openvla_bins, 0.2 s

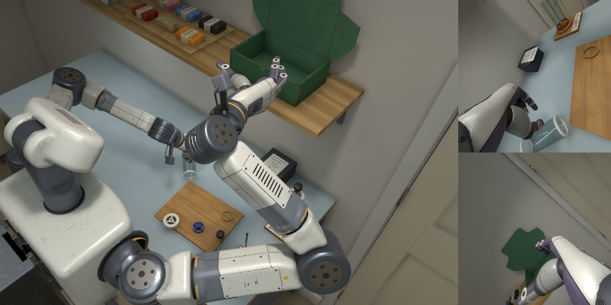R 42 -182 769, -16 -73 66, 99 -8 15, 96, tips 15 -12 123, 21 106 124, 4 106 125, -13 107 122, -28 104 102. L -127 28 1400, -5 50 86, -99 10 -12, 11, tips 15 -29 124, 15 -66 126, 7 -43 74, -10 -40 66, -21 -39 60. Camera 1160, 3 -67 -74

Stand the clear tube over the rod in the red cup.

128 128 128 128 128 128 255 128 128 128 128 128 128 128 128 128 128 128 128 128 128 128 115 108 143 150 128 134 28 128 128 128 128 128 128 128 128 128 128 128 128 128 128 128
